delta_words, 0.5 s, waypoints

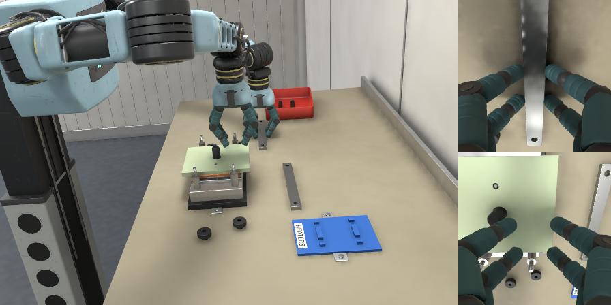R -24 407 949, -1 100 0, 100 1 -3, 33, tips 18 -25 130, 19 24 131, -19 21 131, -19 -21 131. L 47 515 1229, 0 100 0, 100 0 -4, 20, tips 19 18 131, 19 -18 131, -19 -18 132, -19 18 131. Base. Camera 530, -4 42 91, 100 9 0

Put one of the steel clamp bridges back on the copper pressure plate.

R right 105 down 56 away 13 tipaway 0 open 4t500499501i500502500m500505500r500495500 L down 2 tipaway 0 close 18t500483492i500527487m500527487r500473487 B500500500
